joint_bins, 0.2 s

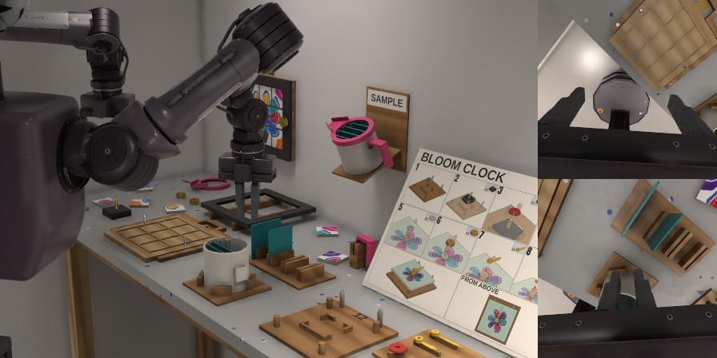R joints -24 133 17 113 -61 30 138, 436 -343 131, -1 0 -100, -1 -100 0, 17. L joints 130 0 -116 74 -78 45 159, 513 -14 232, 0 0 -100, 0 -100 0, 110. Torso joints 686. Base. Camera -1056 -718 652, 94 21 -28, 21 -98 0

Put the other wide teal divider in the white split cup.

97 128 152 98 117 126 174 40 128 128 128 128 128 128 128 255 129 128 128 128
